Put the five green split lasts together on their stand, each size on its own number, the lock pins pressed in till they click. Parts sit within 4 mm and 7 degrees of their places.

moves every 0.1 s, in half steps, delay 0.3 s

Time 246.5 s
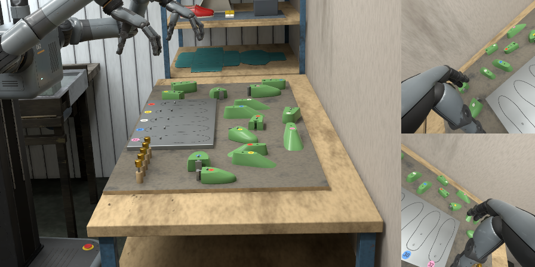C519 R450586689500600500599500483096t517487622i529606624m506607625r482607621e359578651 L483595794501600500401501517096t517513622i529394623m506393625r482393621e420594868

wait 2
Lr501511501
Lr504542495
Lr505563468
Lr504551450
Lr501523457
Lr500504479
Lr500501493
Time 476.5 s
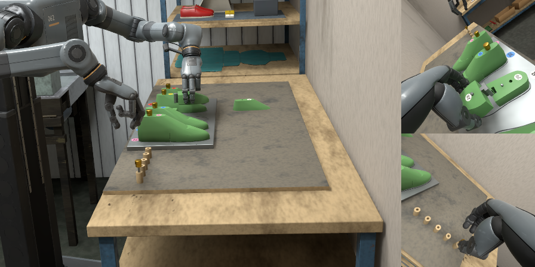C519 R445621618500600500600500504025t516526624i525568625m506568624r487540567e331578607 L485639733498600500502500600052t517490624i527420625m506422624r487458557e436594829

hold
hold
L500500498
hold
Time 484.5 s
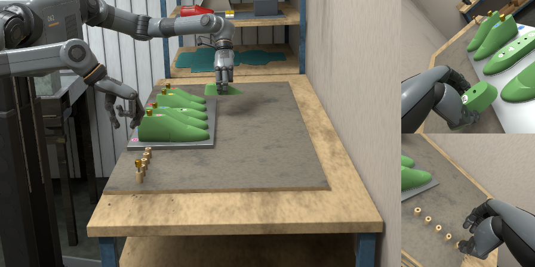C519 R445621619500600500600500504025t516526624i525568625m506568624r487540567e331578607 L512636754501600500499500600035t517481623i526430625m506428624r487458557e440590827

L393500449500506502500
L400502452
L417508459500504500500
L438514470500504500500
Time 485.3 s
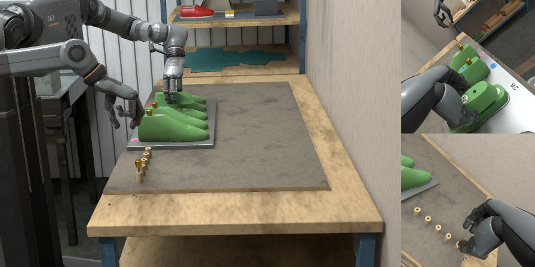C519 R445621618500600500600500504025t516526624i525568625m506568624r487540567e331578607 L470637733500600499506500600035t517481623i526430625m506428624r487458557e429592835

hold
L500502500498502500500
L500506500
L500510500
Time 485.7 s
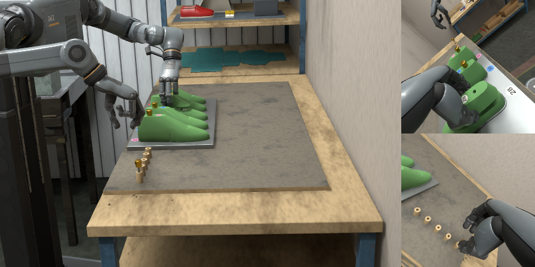C519 R445621618500600500600500504025t516526624i525568625m506568624r487540567e331578607 L468638732500600499506501600035t517481623i526430625m506428624r487458557e429593835

L500510500
L500508500
L500506500
L500504500
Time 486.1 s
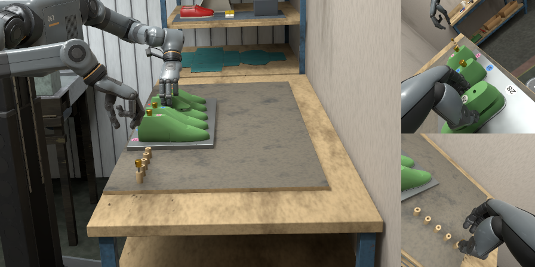C519 R445621618500600500600500504025t516526624i525568625m506568624r487540567e331578607 L468640732500600498507502600035t517481623i526430625m506428624r487458557e428594835

L500502502
L500502502
L498502500
L500504498
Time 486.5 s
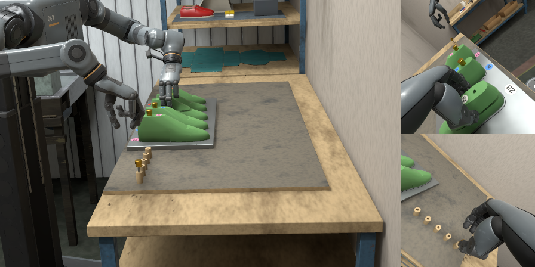C519 R445621618500600500600500504025t516526624i525568625m506568624r487540567e331578607 L468641732500600498507502600035t517481623i526430625m506428624r487458557e428594835

L500506500
L500506500
L500504500
L500502500
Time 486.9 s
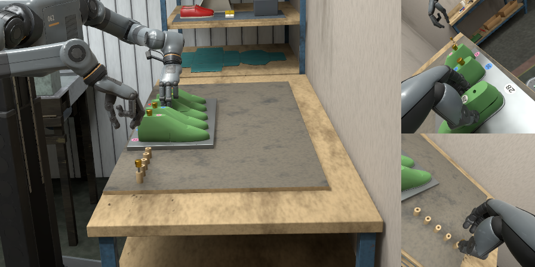C519 R445621618500600500600500504025t516526624i525568625m506568624r487540567e331578607 L468642732500600498507502600035t517481623i526430625m506428624r487458557e428595835

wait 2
R500500500500496500500 Lt501490499i500505499m500505499
R502500498500490500500 L500500500t500499500i500501500m500501500
R505500495500478500500 Lt500501500i500499500m500499500
R507500491500462500500t500498500i500501500m500501501 L500498500498500500500t500501500i500498500m500498500
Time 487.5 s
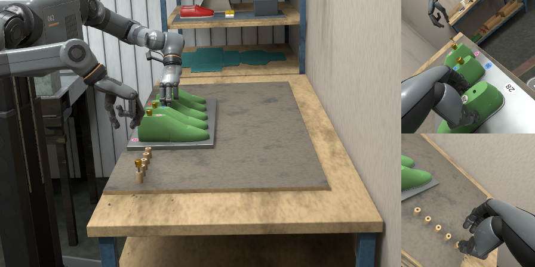C519 R445621618500600500600500505025t516526624i525568625m506568624r487540567e331578607 L468643732500600498507502600035t517481623i526430625m506428624r487458557e428595835

R510500487500446500500 L500492500t500501500i500497500m500498500
R513500484500432500500m500501500 L504482503t500502500i500497500m500497500
R515498484500426500500 L517454511500492500500t500505500i501493500m500494500r500501503
R517500484500424500500 L531428519502482500500t500503500r500502506
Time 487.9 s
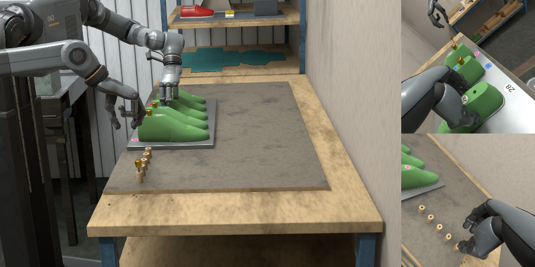C519 R446621617500600500597500526027t516525624i525568625m506569625r487540567e335576605 L468642732500600498507502600040t517483624i526428625m506426625r487458557e428594835

R515504484500422498500 L559414537502466500500r500502506
R515510484500422498500 L586418556500450500500r500501506
R514528486500424500500 L601444566500440502500
R514546486498428500500 L610470572500436500500
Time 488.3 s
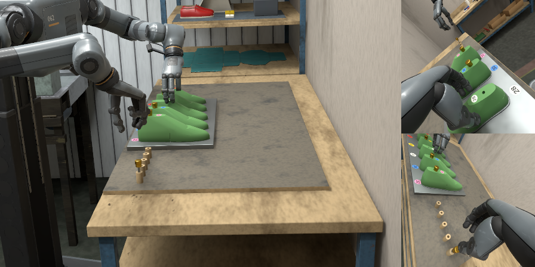C519 R449621614500600500575500567028t516524624i526569625m506569624r487540567e345578603 L471633734501600498501502600049t517487624i526422625m506421625r487459560e428590837

R512558488498440500500 L616490575502434500500
R508556489500456500500 L613498570502436500500r500500501
R503540494500472500500 L600500562500444500500
R500520498498486500500 L579500553500454500500
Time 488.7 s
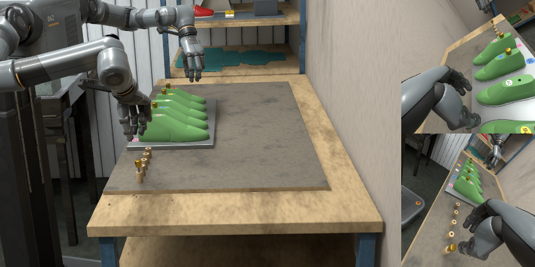C519 R452627610501600500527499596028t516524624i526569625m506569624r487540567e363585604 L492621748500600498460502592050t517487624i527421625m506420625r487460566e427583840

R498508498498496500500 L551500534502468498500
R498502500 L526502518502484498500
L509502505
hold
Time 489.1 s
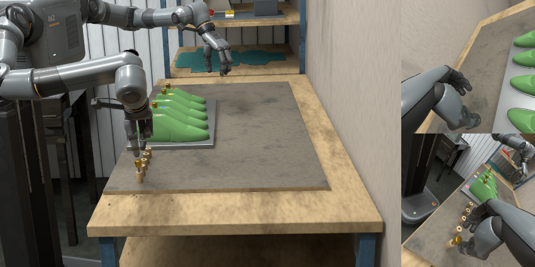C519 R453636609501600500504500600028t516524624i526569625m506569624r487540567e371589606 L515620762500600498425501566050t517487624i527420625m506420625r487460567e430583839

hold
L500500500500500500500
hold
hold
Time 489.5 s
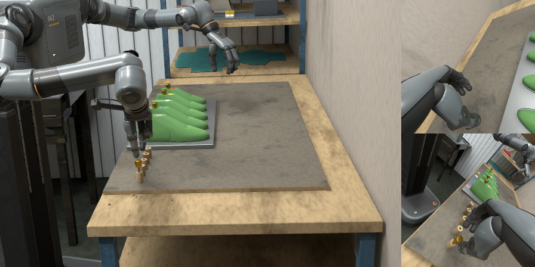C519 R453636609501600500504500600028t516524624i526569625m506569624r487540567e370589606 L517620763500600499422501562050t517487624i527421625m506420625r487460567e430583838

R500506500 L498500500
R500516500
R500522500
R500524498
R500524498
R500522500t500503500i500497500m500498500
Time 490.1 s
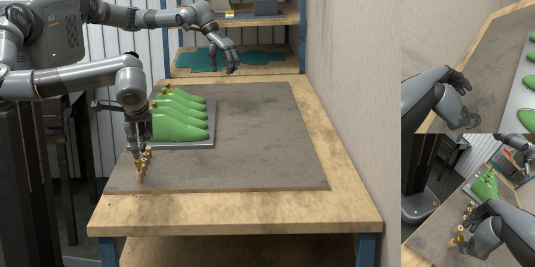C519 R453637609501600500504500600028t516524624i526569625m506569624r487540567e371590606 L516620763500600499422501563050t517487624i527421625m506420625r487460567e430583838

R500516502t500506500i499494500m500495500
R498510502
R498504500t500505500i499494500m500495500
Rt500504500i499494500m500495500
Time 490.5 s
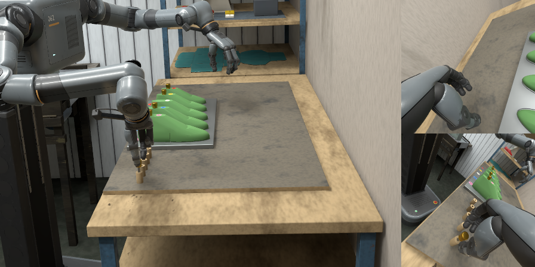C519 R453642609501600500504500600027t516525624i525568625m506569624r487540567e371591607 L517620763500600499422501563050t517487624i527421625m506420625r487460567e430583838

Rt500504500i499494500m500495500
Rt501500500i500498500m500495500
Rm500495500
Rm500495500
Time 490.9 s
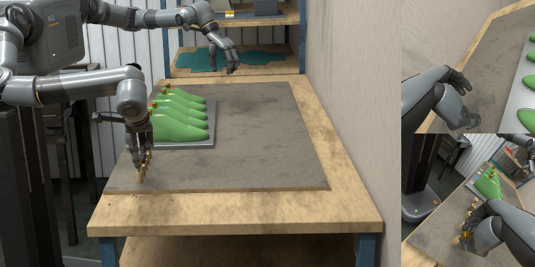C519 R453644609501600500504500600014t516531624i525561625m506563624r487540567e371592607 L516620763500600499422501563050t517487624i527421625m506420625r487460567e430583838

Rt500507498i500495498m500499499
Rt500515496i499492498m500498498r500500498
Rt501516495i499492497m500497497r500500497
R500492500t502514496m500495497
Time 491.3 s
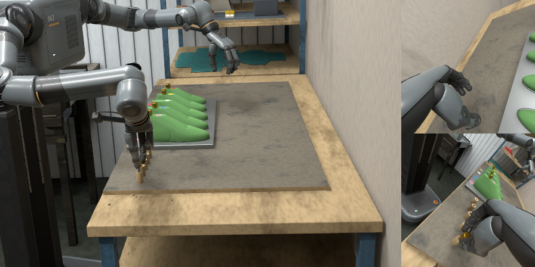C519 R453644609501600500504500600012t517530624i525559625m506557625r487540567e371592607 L516620763500600499422501563050t517487624i527421625m506420625r487460567e430583838

R500478500i499492497r500500497
R502452500r500500497
R501428506r500500497
R501410520
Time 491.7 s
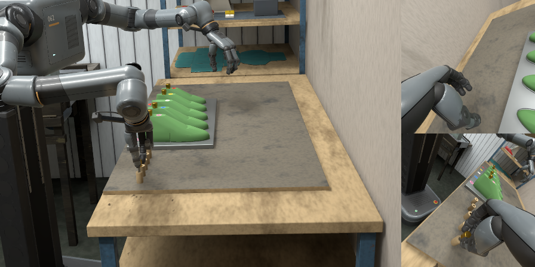C519 R453643609501600500504500600009t516533623i525558625m506559624r487540564e371591607 L517620763500600499422501563050t517487624i527421625m506420625r487460567e430583838

R501404543t502514496i499491497m500494498r500500497
R505408574t502515495i499490497m500493497e500472490
R507420600t503517495r500501498
R506446618t503518494i499489496m500492496r500501498
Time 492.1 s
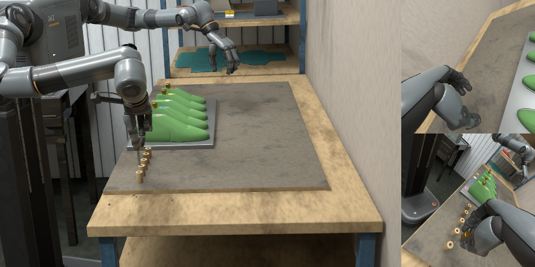C519 R453630610501600500504500600009t516533623i525558625m506558624r487540561e370588605 L517620763500600499422501563050t517487624i527421625m506420625r487460567e430583838

R508472629 L500500502
R508490633r500501499
R508496631 L500500498
R506500632
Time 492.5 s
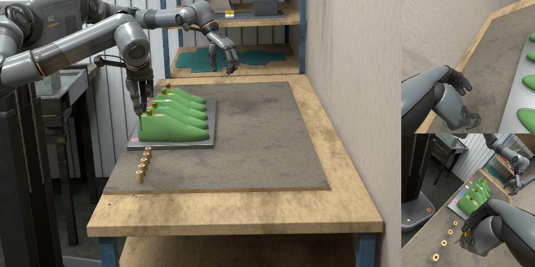C519 R454613630501600500504500600009t516533623i524558625m506558624r487541558e371584604 L516620763500600499422501563050t517487624i527421625m506420625r487460567e430583838

R508500633
R508500633
R508500631
R508500631
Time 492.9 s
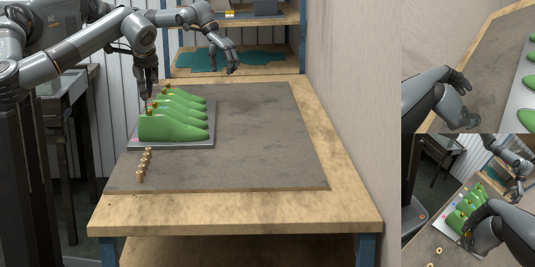C519 R456612662500600500504500600008t516533623i524558625m506558624r487542557e381589608 L517620763500600499422501563050t517487624i527421625m506420625r487460567e430583838

R508500633
R508500633
R508500631
R508500631
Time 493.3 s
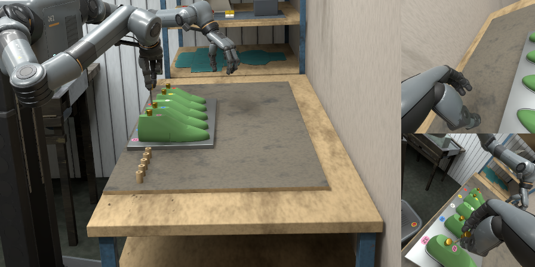C519 R458612687500600500504500600008t516533623i524558625m506558624r487542557e392592614 L516620763500600499422501563050t517487624i527421625m506420625r487460567e430583838

R507500625
R506502604
R506502578
R505500547
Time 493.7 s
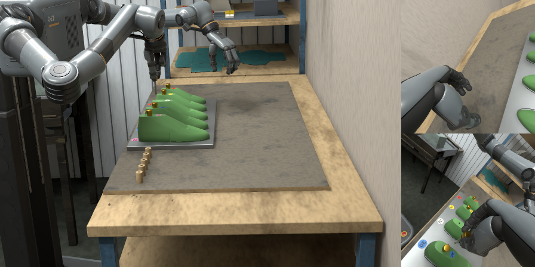C519 R460612718500600500504500600008t516533623i524558625m506558624r487542557e411594630 L517620763500600499422501563050t517487624i527421625m506420625r487460567e430583838

R503500521
R501500506t503515496i499491497m500494498r500501499
Rt502512496i499492497m500495498
hold
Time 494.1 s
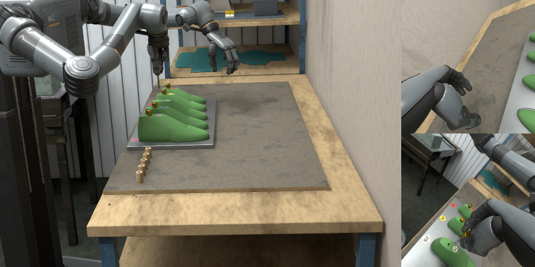C519 R461612733500600500504500600008t516533623i524558625m506558624r487542557e417593638 L517620763500600499422501562050t517487624i527421625m506420625r487460567e430583838

Rt502513496
hold
R500504500
R500508500
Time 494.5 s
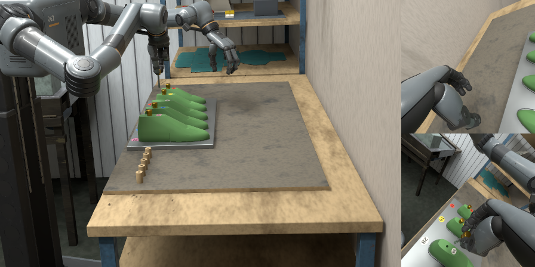C519 R461612734501600500504500600009t516532623i524558625m506558624r486543556e417593638 L517620763500600499422501563050t517487624i527421625m506420625r487460567e430583838

R500518500 L500500502
R498526500
R498534500
R498536500502500500500
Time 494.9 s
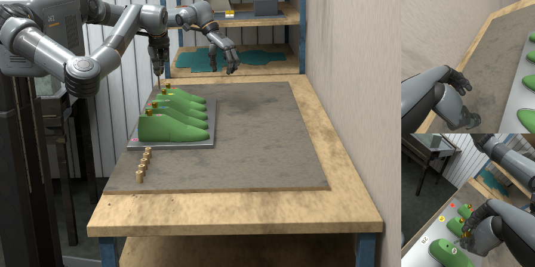C519 R461614734501600500505500600009t516532623i524558625m506558624r486543556e417594638 L517620763500600499422501563050t517487624i527421625m506420625r487460567e430583838

R500530500
R500522498
R500514498
R500508500
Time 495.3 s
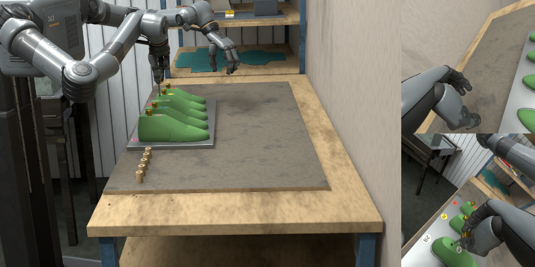C519 R461620734500600501505499600009t516532623i524558625m506558624r486543556e415597638 L517620763500600499422501563050t517487624i527421625m506420625r487460567e430583838

R498506500
R498506500 L500498498
R500506500
R500506500
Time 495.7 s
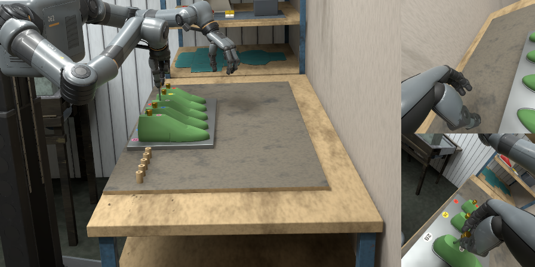C519 R461623733501600501505499600009t516532623i524558625m506558624r486543556e414598638 L517620763500600499422501563050t517487624i527421625m506420625r487460567e430583838

R500506500
R500506500
hold
hold
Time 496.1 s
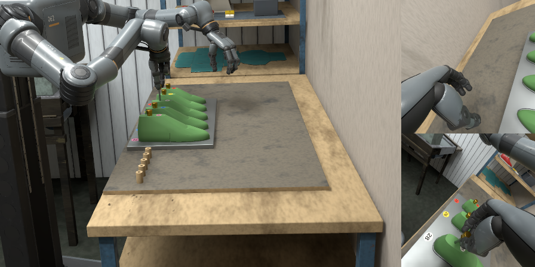C519 R461625733501600501505499600009t516532623i524558625m506558624r486543556e413599637 L517620763500600499422501563050t517487624i527421625m506420625r487460567e430583838

hold
R498506500t503521493i499488496m500491496r500500501
R498514500t505531487i499483493m500486493
R500520500t505532486i499482492m500486492
R500522500i498481492m500485492
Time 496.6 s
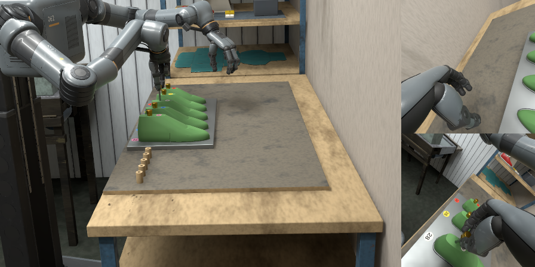C519 R461626733501600501505499600009t516533623i524558625m506558624r486543556e413599638 L517620763500600499422501563050t517487624i527421625m506420625r487460567e430583838

R500524500t505533485i498480492m500484492
R500528500t506537481i498478490m500483490
R500530498t507541478i498476489m500481489
R500534498t507542476i498475488m500479488
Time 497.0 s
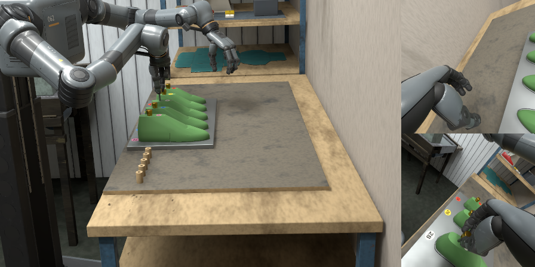C519 R460630734501600501505499600007t516534623i524558625m506558624r486543557e412601638 L516620763500600499422501563050t517487624i527421625m506420625r487460567e430583838

R500528498
Rt508542476 L502502500
hold
R500508500 L500500502
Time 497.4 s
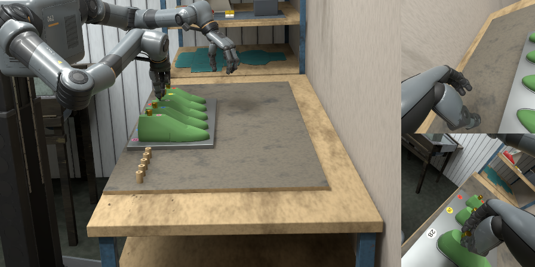C519 R460633734501600501505499600006t516534623i524557625m506558624r486543557e411602638 L516620763500600499422501563050t517487624i527421625m506420625r487460567e430583838

hold
R500516500
R500524500
R500528500 L502500500500498500500
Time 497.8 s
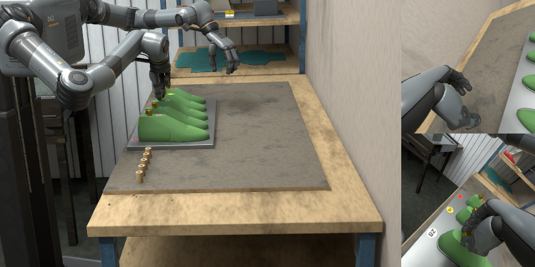C519 R460634734501600502505498600006t516534623i524557625m506558624r486543557e411602638 L516620763500600499422501563050t517487624i527421625m506420625r487460567e430583838

R500528500
hold
hold
R500518500
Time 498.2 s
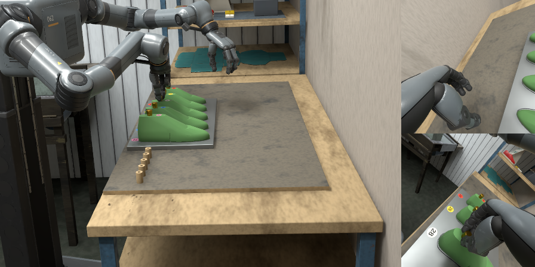C519 R460635734502600502505498600006t516534623i524557625m506558624r486543557e411603638 L516620763500600499422501562050t517487624i527421625m506420625r487460567e430583838

R500508500
R500498500
R500492500
R500492500
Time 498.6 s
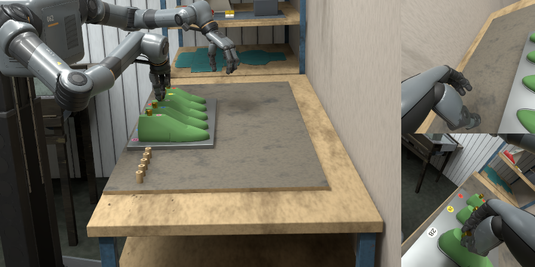C519 R460635734501600502505498600006t516534623i524557625m506558624r486543557e411603638 L516620763500600499421501562050t517487624i527421625m506420625r487460567e430583838

L498498498
R498494498
hold
hold
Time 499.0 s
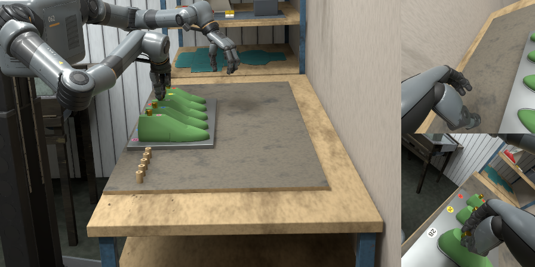C519 R461634734500600501505499600007t516534623i524557625m506558624r486543557e411602638 L517620764500600499421501562050t517487624i527421625m506420625r487460567e430583838

R500502500
R500504500t505533485i498481492m500484492
R498504500t502512497i499493498m500494498
Rt500499500i500501500m500501500
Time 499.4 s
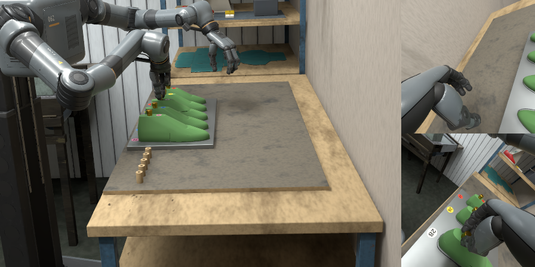C519 R461634733500600501505499600007t516534623i524557625m506558624r486543557e411602638 L517620763500600499421501562050t517487624i527421625m506420625r487460567e430583838

Rt500499500i500501500
Rt500499499i500502499m500502499
R500498500t500499499i500502499m500502499
R500496500t500496500i501507500m500505500r500499501
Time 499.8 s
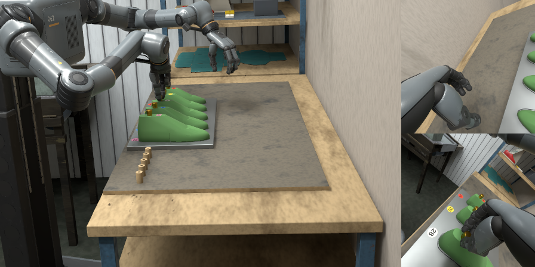C519 R461635733501600501505499600010t515532624i525559625m506559625r486543557e411602638 L517620763500600499421501562050t517487624i527421625m506420625r487460567e430583838

R498492500498500500500t501493500i501510500m500509500r500499505
R498484498t501495501i501506500m500506501r500499505
R495464491500502500500t501498500r500499505 L500500502
R491446478500508500500t501498500i500502500m500502500r500499505
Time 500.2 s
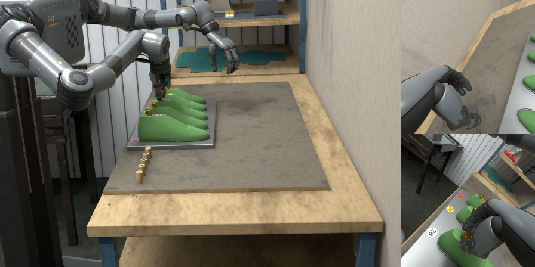C519 R460634733501600501505499600021t516528623i525566625m506565624r487542558e411602638 L517620763500600499421501562050t517487624i527421625m506420625r487460567e430583838

R481446451500516500500t501493500i501507500m500507500r500499504
R473456425500526500500t500487500i501512500m500513500
R467474398500534500500t500483500i501516500m500516500 L499500496
R467490384500538500500t500482500i502517500m500517500r500500501
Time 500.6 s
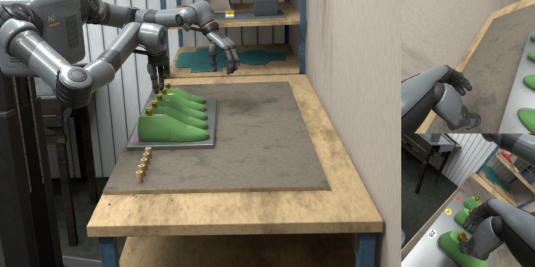C519 R459624728501600500511499599031t517523623i526571625m506571625r487541565e409599633 L517620764500600498421501562050t517487624i527421625m506420625r487460567e430583838

R470500378500542502500
R477502377500542502500
R482502378500542502500 L500500502
R488502379498542502500
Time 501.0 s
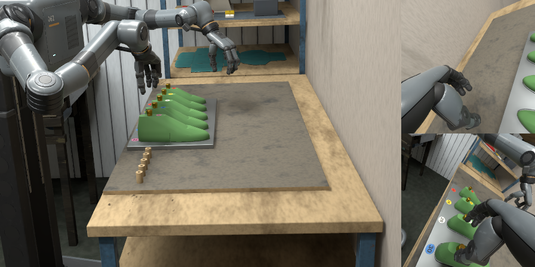C519 R452621705501600501538499593070t517503624i528590625m506590625r487540567e389598616 L517620763500600499421501562050t517487624i527421625m506420625r487460567e430584838

R497502378498544502500 L500500502
R503500379500542500500
R509500378500542500500
R515502379498542502500
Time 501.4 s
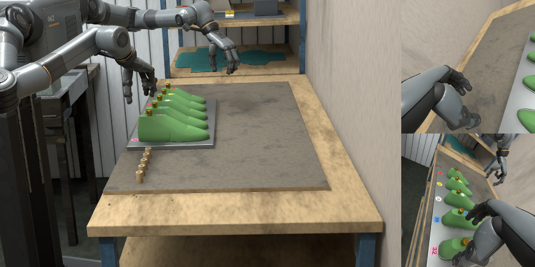C519 R449621679501600500565499576074t517501623i528592625m506592625r487540567e365591606 L517620763500600499421501562050t517487624i527421625m506420625r487460567e430583838

R521502380498542502500
R527500381498542500500
R533500380498544500500 L500500498
R537500380498544500500
